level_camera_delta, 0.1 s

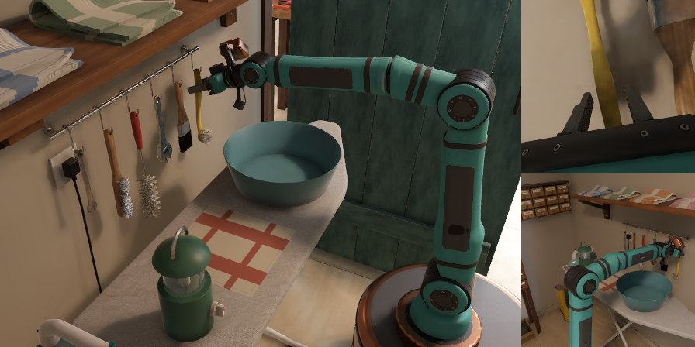R -189 679 1456, -82 41 40, -44 0 -90, 48. Camera 1786, 0 57 82, 100 0 0

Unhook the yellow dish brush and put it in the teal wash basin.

R498501501500500500500
